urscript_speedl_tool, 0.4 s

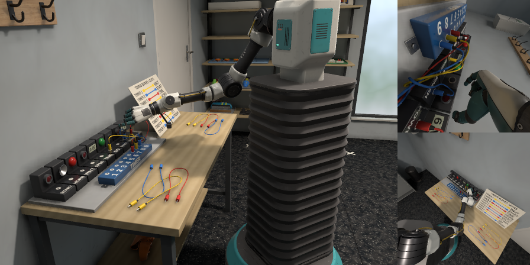R -363 464 1437, -88 41 26, -33 -13 -93, 47, tips 15 4 124, 15 89 124, 6 44 74, -10 40 66, -22 40 59. Base. Camera 1307, -1 34 94, 100 3 0

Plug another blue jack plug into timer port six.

speedl(in_tool([-0.003, -0.015, 0.001, 0.00, 0.00, 0.01]), a=5)
rq_move(130)
set_thumb([0.000, 0.000, 0.000])
set_index([0.000, 0.000, 0.000])
set_middle([0.000, 0.000, 0.000])
set_ring([0.000, 0.000, 0.000])
set_little([0.000, 0.000, 0.000])
set_base([-0.049, -0.068, -0.008])
